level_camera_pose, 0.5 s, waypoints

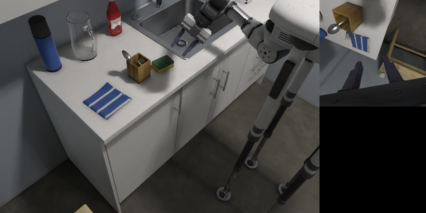R 86 667 851, -57 79 -21, 80 48 -36, 46. Camera 909, 1 77 64, 100 -2 0
R522667463443579479580548464046

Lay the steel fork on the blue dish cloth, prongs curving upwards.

R497680480430569482565551444046
